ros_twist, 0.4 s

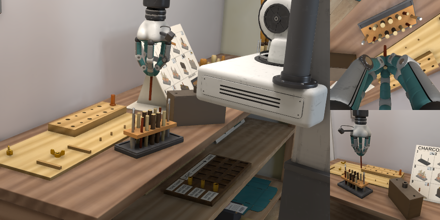R 487 -12 222, 1 1 -100, 98 21 1, 3, tips 0 -9 147, 9 -3 147, 6 8 147, -5 8 148, -9 -3 147. Base. Camera -531 1188 580, 60 -75 -29, -77 -64 6

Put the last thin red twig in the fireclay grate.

twist: {linear: {x: -0.102, y: -0.067, z: -0.061}, angular: {x: -0.01, y: 0.00, z: 0.20}}
gripper: {position: 0.000}
thumb: {thumb_x: 0.000, thumb_y: 0.000, thumb_z: 0.000}
index: {index_x: 0.000, index_y: 0.000, index_z: 0.000}
middle: {middle_x: 0.000, middle_y: 0.000, middle_z: 0.000}
ring: {ring_x: 0.000, ring_y: 0.002, ring_z: 0.002}
little: {little_x: 0.000, little_y: 0.000, little_z: 0.000}
cmd_vel: {linear: {x: 0.000, y: 0.000}, angular: {z: 0.000}}
